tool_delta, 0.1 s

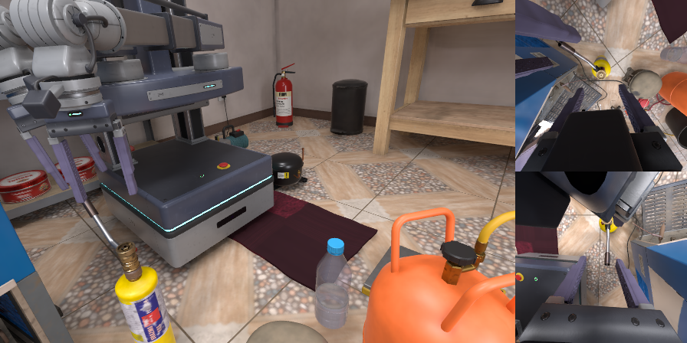R -330 189 449, 21 98 2, -71 17 -68, 56. L -255 195 387, 0 100 0, 97 0 23, 66. Camera 646, -3 41 91, 100 6 0

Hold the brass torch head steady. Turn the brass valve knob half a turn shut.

R500500497 L500499498500500500500
